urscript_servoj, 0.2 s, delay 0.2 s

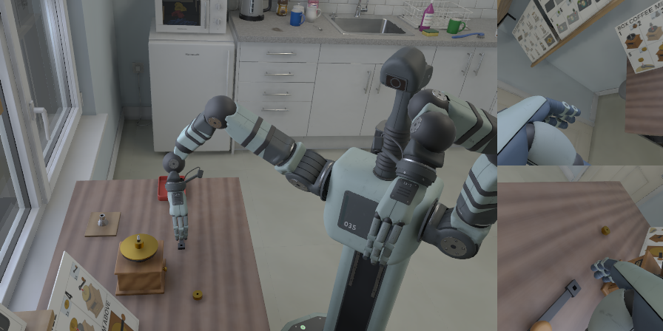R joints 146 45 -71 98 -54 -36 -95, 243 -541 59, -12 -11 -99, 66 73 -16, 81, tips 13 -27 93, 17 109 90, 4 107 93, -9 110 88. L joints 170 9 51 74 75 -48 -33, 452 109 505, 0 0 -100, -100 0 0, 81, tips 13 10 103, 18 -89 104, 3 -89 105, -11 -90 102. Torso joints 645. Base. Camera 1088 230 1023, -71 -45 -54, -57 82 7
servoj([2.5478, 0.7833, -1.2379, 1.7097, -0.9502, -0.6269, -1.6519]) # right
rq_move(0) # right
set_thumb([0.013, -0.027, 0.093]) # right
set_index([0.017, 0.109, 0.090]) # right
set_middle([0.004, 0.107, 0.093]) # right
set_ring([-0.009, 0.110, 0.088]) # right
servoj([2.9616, 0.1598, 0.8924, 1.2894, 1.3013, -0.8448, -0.5840]) # left
rq_move(0) # left
set_thumb([0.013, 0.010, 0.103]) # left
set_index([0.018, -0.089, 0.104]) # left
set_middle([0.003, -0.089, 0.105]) # left
set_ring([-0.011, -0.090, 0.102]) # left
set_torso([0.645])
set_base([0.000, 0.000, 0.0000])

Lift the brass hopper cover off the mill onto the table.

servoj([2.6056, 0.7300, -1.2913, 1.7185, -0.9840, -0.6819, -1.6114]) # right
set_index([0.018, 0.105, 0.094]) # right
set_middle([0.004, 0.106, 0.094]) # right
set_ring([-0.011, 0.106, 0.092]) # right
servoj([2.9608, 0.1577, 0.8924, 1.2876, 1.3011, -0.8454, -0.5838]) # left
set_base([0.000, 0.000, 0.0005])
